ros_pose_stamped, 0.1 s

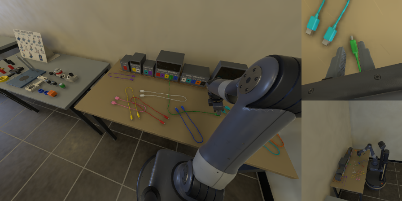R 468 -130 43, 2 -50 -87, -100 -5 1, 25. Base. Camera 12 177 593, 58 19 -79, 31 -95 0
pose: {position: {x: 0.4681, y: -0.1302, z: 0.0425}, orientation: {x: 0.701, y: -0.665, z: 0.185, w: 0.182}}
gripper: {position: 0.0249}
base: {forward: 0.0000, left: 0.0000, turn_left: 0.000}

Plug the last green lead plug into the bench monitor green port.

pose: {position: {x: 0.4665, y: -0.1328, z: 0.0251}, orientation: {x: 0.699, y: -0.667, z: 0.185, w: 0.182}}
